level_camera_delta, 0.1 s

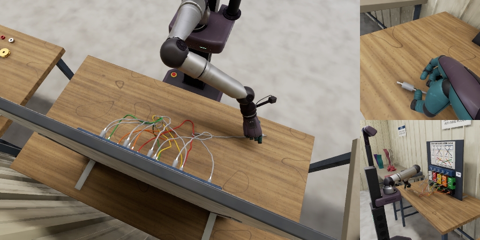R 371 963 309, 39 92 3, 6 0 -100, 13, tips 17 27 106, 17 67 108, 6 44 74, -10 40 66, -22 39 59. Base. Camera 998, 0 93 37, 100 0 0

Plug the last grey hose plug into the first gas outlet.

R518525500499502501501t500500500i500500500m500500500r500500500l500500499 B500500500
